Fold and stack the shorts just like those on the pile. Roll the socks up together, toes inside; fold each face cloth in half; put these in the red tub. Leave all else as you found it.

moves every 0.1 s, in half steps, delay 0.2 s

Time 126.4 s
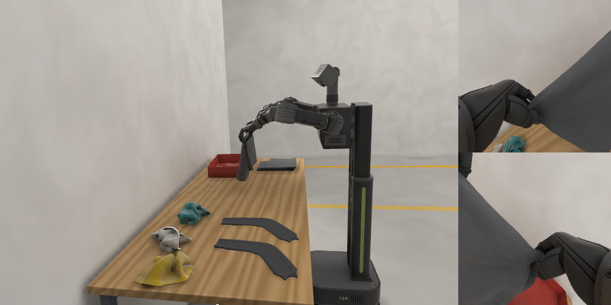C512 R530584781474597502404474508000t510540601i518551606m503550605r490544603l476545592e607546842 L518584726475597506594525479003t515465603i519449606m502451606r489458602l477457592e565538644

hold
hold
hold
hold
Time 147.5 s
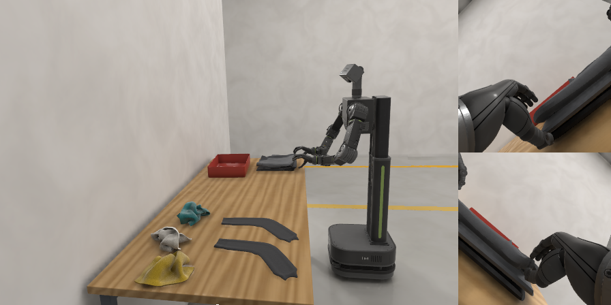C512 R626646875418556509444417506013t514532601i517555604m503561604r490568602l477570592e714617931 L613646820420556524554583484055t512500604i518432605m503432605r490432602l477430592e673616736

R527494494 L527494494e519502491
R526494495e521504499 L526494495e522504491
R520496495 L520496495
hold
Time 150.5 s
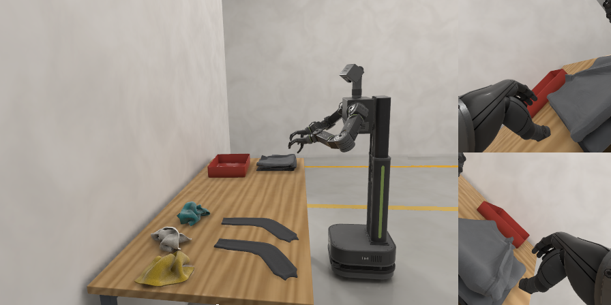C512 R621619883454589502411454502051t513508604i518571605m503571605r490571602l476574592e704595945 L605619813458589517581546464051t513493604i518429605m503429605r490429602l477427592e660589722

R461454528497492467500 L450452487489510470500
R468464521498494474500 L459464488491508476500
R475472517498494480500 L469474493494506481500
R485482511 L482482495
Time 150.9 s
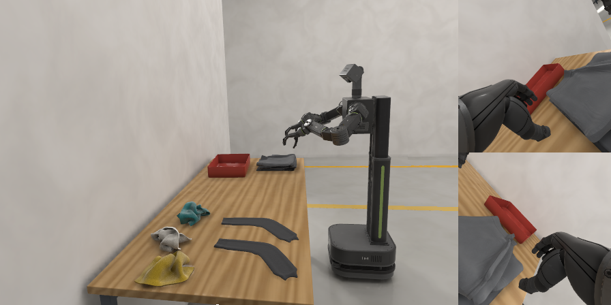C512 R615611888472596500404472498051t513508604i518571605m503571605r490571602l476574592e697587946 L597611810475596511586527457051t513493604i518429605m503429605r490429602l477427592e654582724

L492490497
hold
hold
hold
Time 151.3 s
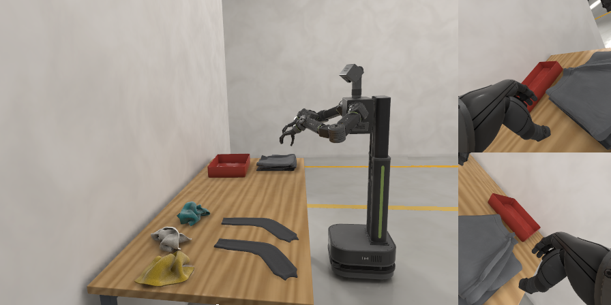C512 R612608889479598499402479495051t513508604i518571605m503571605r490571602l476574592e695585946 L594608809481598510587521455051t513493604i518429605m503429605r490429602l477427592e652580725

R493502495499502499500i500501500m500501500r500501500 L500502506501502499500m500499500l500499500
R484506488497502497500t500499500i500502500r500502500l500501500 L495506513503502497500t500501500i500499500m500498500r500499500l500498500
R471512480496502496500 L491512522506504495500l500499500
R460516474492502494500t500497500i500502500m500502500r500502500l501502500 L485518531509504492500t500502500i500498500m500498500r500497500
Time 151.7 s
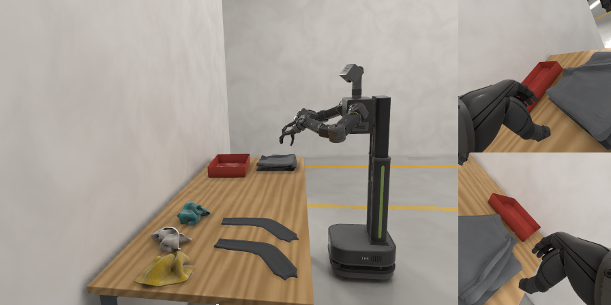C512 R611608889480598498402479496052t513507604i518572605m503572605r490572602l476574592e694585946 L594608810482598510586521454052t513493604i518429605m503428605r490428602l477426592e652580725

R448522467490502493500t500498500 L480524537510506488500t500502500i500498500l500499500
R439528461489502491500t500498500i500502500m500503500r500502500l500501499 L477530543513508485500t500503500i500497500m500498500r500497500l500498499
R434534458489502491500t500498500r500502500l500502499 L475536547513510485500l500498499
R432538456488502490500t500498500i500502500m500502500r500502500l499503499 L477540549516510485500t500503500i500498500m500498500r500498500l500498499
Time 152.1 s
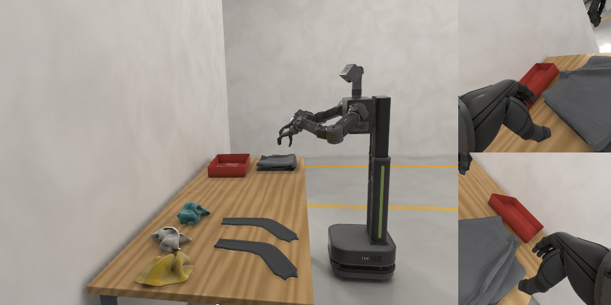C512 R604612884484598494401484498056t513505604i518574605m503573605r489574602l477574592e687588940 L591612815488598516586518453056t513495605i518426605m503426605r489426602l477424591e649583729

R432540456488502490500t500497500i500502500m500502500r500502500l499504499e444514445 L477542549516510485500i500498500m500498500r500498500
R434542458488504490500i500502500m500502500r500502500l499505498e446510444 L477546546516508485500t500502500i500498500m500497500r500498500l499495498
R435544459486504491500t500497500i500502500m500502500r500502500 L478548544516508485500t500502500i500498500r500498500
R435546459486504491500i500502500m500502500r500502500l500503499 L478550544516508485500t500503500i500498500m500497500r500498500l499495498
